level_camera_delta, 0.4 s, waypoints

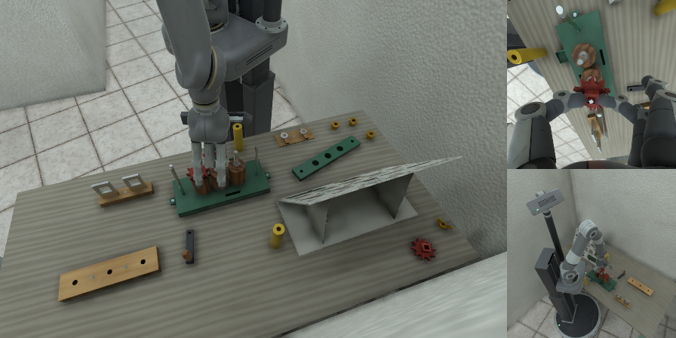R -111 581 447, -2 100 1, -4 1 -100, 18, tips 0 -21 157, 30 95 176, 0 20 160, -30 95 177. Base. Camera 781, 0 83 56, 100 0 0

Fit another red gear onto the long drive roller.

R499514501500445500485t500509496i500500500m500485492r500500500 B500500500
